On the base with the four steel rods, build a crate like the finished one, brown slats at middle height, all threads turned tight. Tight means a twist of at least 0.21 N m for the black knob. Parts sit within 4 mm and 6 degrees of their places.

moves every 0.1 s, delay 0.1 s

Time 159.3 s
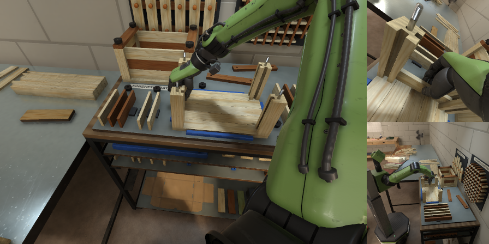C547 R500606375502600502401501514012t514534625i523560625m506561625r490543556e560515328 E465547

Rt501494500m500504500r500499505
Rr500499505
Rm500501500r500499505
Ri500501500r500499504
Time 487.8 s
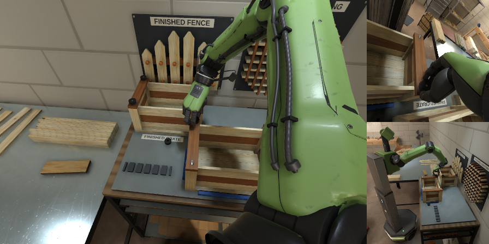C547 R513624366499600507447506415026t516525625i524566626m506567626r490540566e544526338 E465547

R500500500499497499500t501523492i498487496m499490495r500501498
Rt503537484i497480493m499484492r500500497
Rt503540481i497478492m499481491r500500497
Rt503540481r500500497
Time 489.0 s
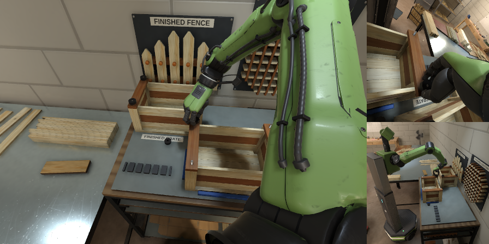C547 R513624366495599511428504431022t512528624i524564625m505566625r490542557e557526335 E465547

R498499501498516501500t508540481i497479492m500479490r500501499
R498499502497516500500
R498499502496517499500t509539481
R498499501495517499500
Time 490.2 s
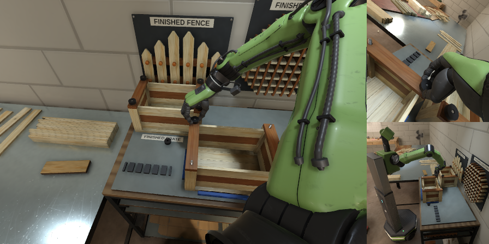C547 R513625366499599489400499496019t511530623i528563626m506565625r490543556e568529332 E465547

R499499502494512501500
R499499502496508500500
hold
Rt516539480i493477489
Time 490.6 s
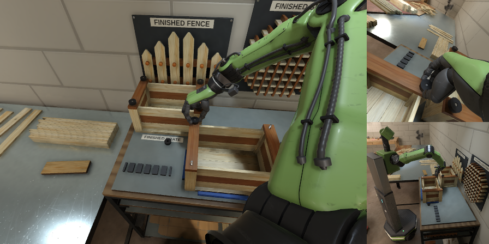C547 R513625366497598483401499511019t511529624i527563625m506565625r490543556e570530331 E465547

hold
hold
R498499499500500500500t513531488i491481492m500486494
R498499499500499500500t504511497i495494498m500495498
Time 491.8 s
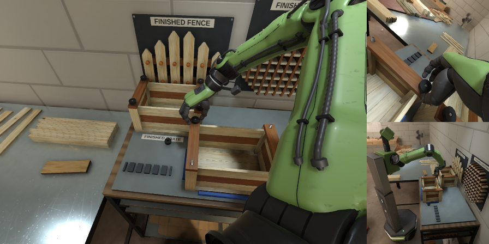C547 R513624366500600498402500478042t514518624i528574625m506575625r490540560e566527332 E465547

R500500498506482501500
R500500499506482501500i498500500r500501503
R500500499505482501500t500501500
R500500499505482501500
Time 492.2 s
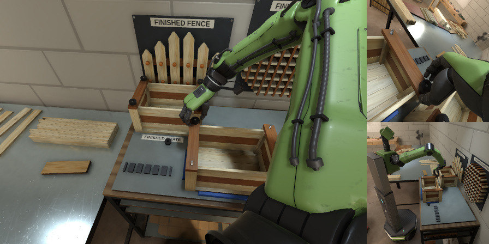C547 R513624366498600508412501453042t515518625i524575625m506575625r490540566e562526333 E465547

R500500499504482500500
R500500499502482499500t500505500i499496500m500496500
R500500500501482498500i499495500m500495500
R499500501499482497500t500505500i500495500m500495500
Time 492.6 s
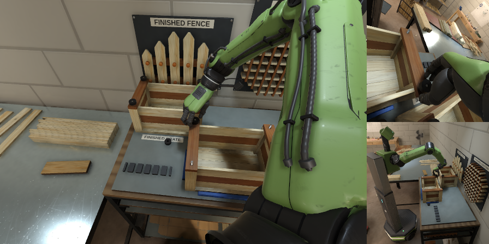C547 R513624365495599511427504431037t515521625i524573625m506573625r490540566e555526335 E465547

R499500501497482495500t500505500i500495500m500495500
R499500501496484494500t500505500i500496500m500495500
R499499500497489495500t500505500i500495500m500495500
R499500500499494497500t500501500i500499500m500499500
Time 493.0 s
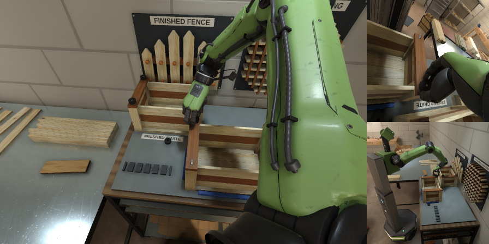C547 R513623366500600506447505415027t515526625i524568625m506567626r490540566e544525338 E465547

R500500500500497499500t501516495i499493498m500493497r500500498
Rt502531488i498486496m500486494r500500497
R500500500499499500500t504541481i497480493m499481491
R499500500500500500500r500500497
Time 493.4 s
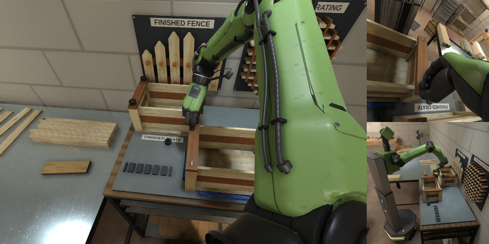C547 R513625366501600506451506413023t516528624i524566625m506566625r490540564e542527338 E465547

R499500499501503501500t504539481i497480492m499479490r500500497
R500499499502506502500m500480491
R500499499503511504500i498480493r500500497
R500499499504514505500
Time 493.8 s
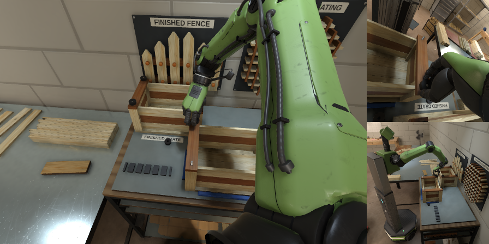C547 R513625366499600507446506416022t515529624i523565625m505566625r490540561e547526337 E465547

R500499499503515505500
R499499499501516504500t506539481r500501498
R499499499500516503500
R498499500499516502500
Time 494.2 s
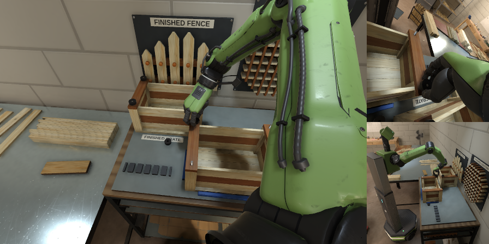C547 R513625365495599511428504431020t510529624i526564625m506566625r490541558e557526335 E465547

R498499501498515500500t512539481m500479490r500501498
R497499501497515500500
R497499502497516499500t515539481r500501499
R498499502496516499500
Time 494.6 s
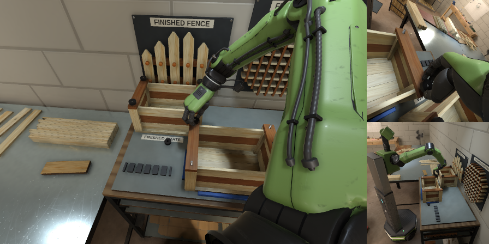C547 R513624366497600508414501448020t508530623i526563625m509566625r490542556e562526333 E465547

R499499501497512499500t517539481m496479490r500501500
R499499500498507500500
Rt519539481i495481493
hold
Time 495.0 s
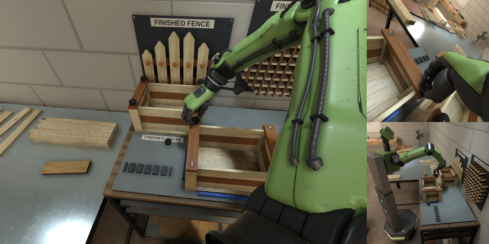C547 R513625366499600505408501461019t507530623i526563625m507565625r490543556e564527333 E465547

Rt521539480i494481492
hold
Rt517531487i496485494m499485493
Rt506511497i500494498m500495498
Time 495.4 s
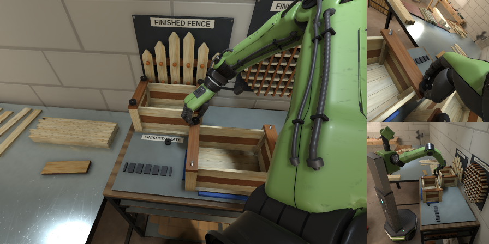C547 R513625366499600505408500461020t509530623i523565625m506564625r490543556e564527333 E465547

Rt498500500i501499500m500501500
R499500499500501500500t498498500i502501500m500502500
Rt499498500i501502500m500503500
Rt500497500i501504500m500504500
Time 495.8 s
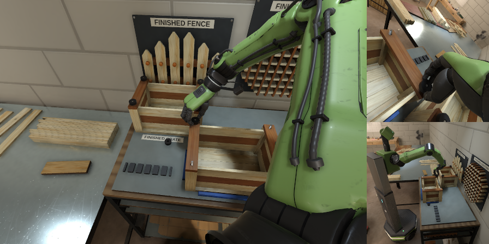C547 R513625366499600505408501461025t506527624i526566625m506567625r490543556e564527333 E465547

Rt505488500i500511500m500512500r500498504
Rt507488500i499511500m500510500r500499505
Rt506492500i498508500r500499505
Rt504497500i498503500r500499505
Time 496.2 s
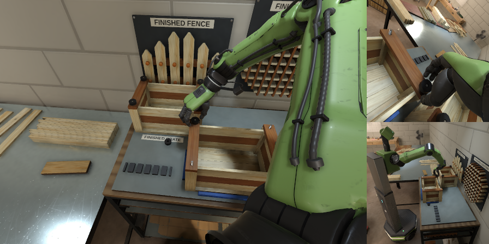C547 R513625366499600505408501462047t513516624i525577625m506578625r490542561e564527333 E465547

Rt502500501r500499505
Rr500499504
hold
hold
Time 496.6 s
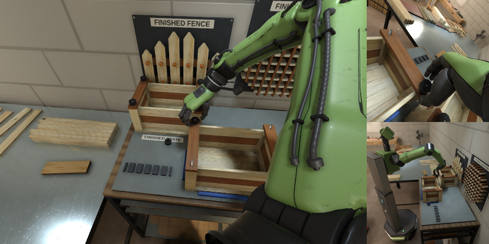C547 R513625366499600505408501462048t514515625i524578625m507578625r490540566e564527333 E465547

R500496500499500501500
R500492501498499501500
R500489501498499501500
R499486501497499501500t501501500
R499480500496499502500t501507499i500497500m500497500
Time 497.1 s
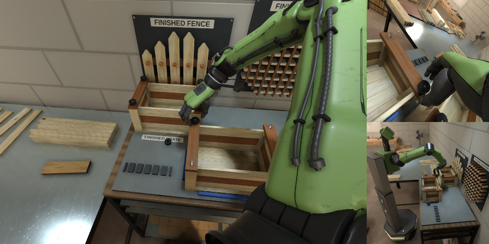C547 R513621366497600502408499461047t514516625i524578625m507578625r490540566e564526332 E465547

R500475501496498502500t500502500i500498500m500498500
R500476501496498502500t500507499i499496500m500496500r500500499
R500480500497499501500t500498500i500499500m500499500r500500501
R499489500
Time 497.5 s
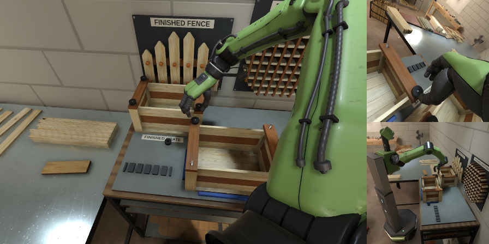C547 R513611366495600497409494459039t515521624i523575625m506575625r490540565e565522330 E465547

R499496500i500501500m500501500r500500501
hold
hold
hold
R500500500
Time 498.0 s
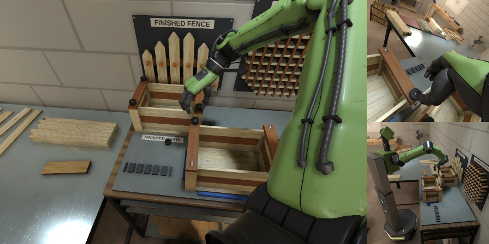C547 R513610366495600496409494459043t515518624i523575625m506575625r490540567e565523330 E465547

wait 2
B500500504
B500500516
B500500533
R498500500 B500500549
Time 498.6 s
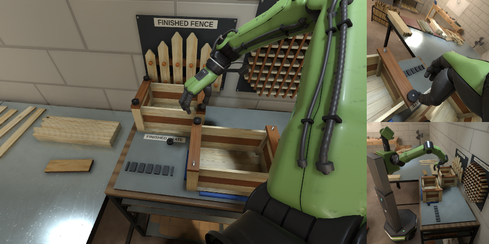C547 R513610366495600496409493459043t515518624i523575625m506575625r490540567e564523330 E465547

R497500500 B500500561
B500500568
B500500569
B500500565
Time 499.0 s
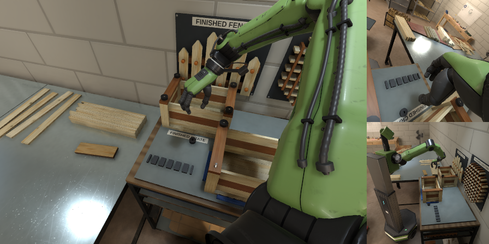C547 R513610366495600496409494459043t515518624i523575625m506575625r490540567e565522330 E465547

B500500557
B500500544
B500500529
B500500512
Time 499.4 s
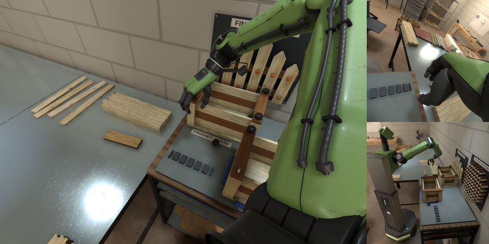C547 R513610366495600496409494459043t515518624i523575625m506576625r490540567e565522330 E465547

R502500500
hold
hold
hold
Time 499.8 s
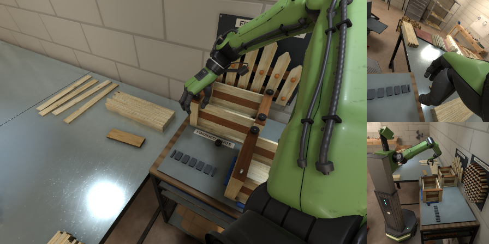C547 R513610366495600496409494459043t515518624i523575625m506576625r490540567e565523330 E465547

hold
R503500503499503500500
R508501507498506500500
R513502511496510501500
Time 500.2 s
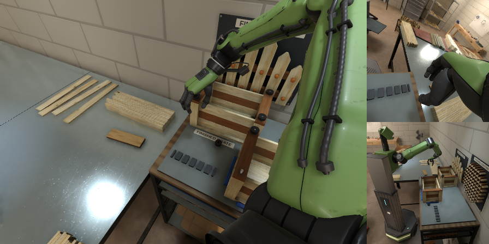C547 R514610367495600495408493462043t515518624i523575625m506576625r490540567e566523330 E465547

R516503513495513502500
R517503513495515502500
R517502513495516503500
R517502512494517504500
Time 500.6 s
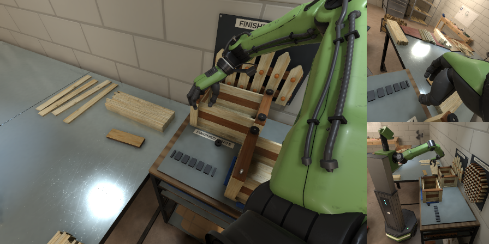C547 R520611372490599490402489481043t515518624i523575625m506576625r490540567e571528330 E465547

R516502511494517504500
R515502510494516504500
R514502510494516505500
R513502509494516506500
